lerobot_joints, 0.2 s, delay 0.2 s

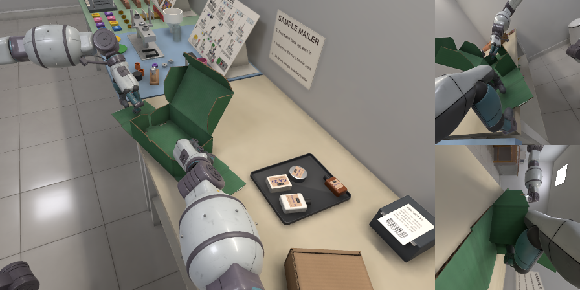R joints 113 62 -95 121 33 -10 -17, 745 -95 37, 83 22 -51, -15 97 16, 0, tips 21 47 133, 28 65 135, 9 56 78. L joints 99 61 -64 95 120 -69 -67, 710 264 6, 0 -19 -98, 1 98 -19, 27, tips 24 -25 134, 25 -90 135, 9 -55 93. Torso joints 275. Base. Camera 285 -591 690, 53 51 -68, 73 -69 6
{"right_j1.pos": 113.2, "right_j2.pos": 61.9, "right_j3.pos": -94.8, "right_j4.pos": 120.9, "right_j5.pos": 32.7, "right_j6.pos": -10.4, "right_j7.pos": -17.2, "right_grip.pos": 0, "right_thumb_x.pos": 21.0, "right_thumb_y.pos": 46.9, "right_thumb_z.pos": 132.6, "right_index_x.pos": 27.9, "right_index_y.pos": 64.7, "right_index_z.pos": 134.8, "right_middle_x.pos": 8.9, "right_middle_y.pos": 56.2, "right_middle_z.pos": 78.0, "left_j1.pos": 98.5, "left_j2.pos": 61.1, "left_j3.pos": -64.3, "left_j4.pos": 95.3, "left_j5.pos": 119.9, "left_j6.pos": -69.3, "left_j7.pos": -67.2, "left_grip.pos": 23, "left_thumb_x.pos": 24.2, "left_thumb_y.pos": -24.9, "left_thumb_z.pos": 134.4, "left_index_x.pos": 24.7, "left_index_y.pos": -90.0, "left_index_z.pos": 134.9, "left_middle_x.pos": 8.8, "left_middle_y.pos": -54.9, "left_middle_z.pos": 93.4, "t1.pos": 274.8, "forward.pos": 0.0, "left.pos": 0.0, "turn_left.pos": 0.0}

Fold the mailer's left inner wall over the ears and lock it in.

{"right_j1.pos": 106.0, "right_j2.pos": 61.9, "right_j3.pos": -88.7, "right_j4.pos": 120.6, "right_j5.pos": 26.3, "right_j6.pos": -9.9, "right_j7.pos": -16.8, "right_grip.pos": 0, "right_thumb_x.pos": 26.6, "right_thumb_y.pos": 64.4, "right_thumb_z.pos": 122.9, "right_index_x.pos": 31.7, "right_index_y.pos": 49.1, "right_index_z.pos": 123.7, "right_middle_x.pos": 8.9, "right_middle_y.pos": 56.0, "right_middle_z.pos": 78.8, "left_j1.pos": 98.3, "left_j2.pos": 61.1, "left_j3.pos": -64.0, "left_j4.pos": 94.9, "left_j5.pos": 120.3, "left_j6.pos": -69.6, "left_j7.pos": -67.5, "left_grip.pos": 22, "left_thumb_x.pos": 24.7, "left_thumb_y.pos": -26.2, "left_thumb_z.pos": 134.5, "left_index_x.pos": 24.6, "left_index_y.pos": -90.2, "left_index_z.pos": 135.0, "left_middle_x.pos": 8.2, "left_middle_y.pos": -54.8, "left_middle_z.pos": 93.2, "t1.pos": 274.2, "forward.pos": -0.2, "left.pos": -0.1, "turn_left.pos": 0.0}
